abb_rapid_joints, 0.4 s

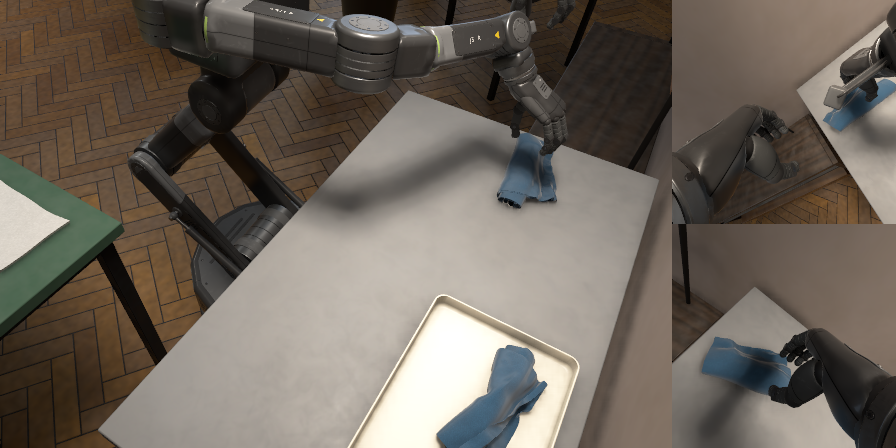R joints 91 -7 -101 56 57 -68 78, 607 104 101, 1 0 -100, 100 -7 1, 49, tips 15 15 124, 21 79 126, 4 79 125, -12 79 122, -28 81 109. L joints 64 51 -35 105 57 -93 30, 525 299 244, 0 0 -100, -100 7 0, 47, tips 15 -15 124, 21 -78 125, 4 -78 125, -13 -78 121, -28 -80 110. Torso joints 283. Base. Camera 640 -801 767, -30 58 -75, 88 48 1
T_ROB_R: MoveAbsJ [91.0,-7.1,-101.1,56.4,57.4,-68.2,77.8], vmax, fine, tool0;
T_ROB_R: g_MoveTo 49.0;
T_ROB_R: Set_thumb [15.2,14.8,124.3];
T_ROB_R: Set_index [20.7,79.0,125.7];
T_ROB_R: Set_middle [4.1,78.6,125.1];
T_ROB_R: Set_ring [-12.5,78.8,121.9];
T_ROB_R: Set_little [-27.9,81.2,109.4];
T_ROB_L: MoveAbsJ [63.9,51.5,-34.9,105.5,57.2,-93.2,30.4], vmax, fine, tool0;
T_ROB_L: g_MoveTo 47.3;
T_ROB_L: Set_thumb [15.2,-15.5,124.2];
T_ROB_L: Set_index [21.0,-77.7,125.2];
T_ROB_L: Set_middle [3.6,-77.9,125.1];
T_ROB_L: Set_ring [-12.5,-78.1,121.4];
T_ROB_L: Set_little [-28.0,-80.3,109.6];
Set_torso [282.5];
Set_base [0.0,0.0,0.0];

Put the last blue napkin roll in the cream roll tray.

T_ROB_R: MoveAbsJ [84.6,-9.8,-94.9,51.9,49.5,-69.8,75.5], vmax, fine, tool0;
T_ROB_R: g_MoveTo 48.9;
T_ROB_R: Set_thumb [15.0,14.3,124.0];
T_ROB_R: Set_ring [-12.7,79.6,122.1];
T_ROB_L: MoveAbsJ [64.2,51.4,-34.9,105.5,57.3,-93.5,30.5], vmax, fine, tool0;
T_ROB_L: g_MoveTo 47.7;
T_ROB_L: Set_thumb [15.3,-15.7,124.2];
T_ROB_L: Set_index [21.0,-78.2,125.1];
T_ROB_L: Set_middle [3.7,-78.5,125.0];
T_ROB_L: Set_ring [-12.4,-77.7,121.3];
T_ROB_L: Set_little [-28.0,-79.6,108.9];
Set_torso [280.9];
Set_base [0.1,0.1,0.0];
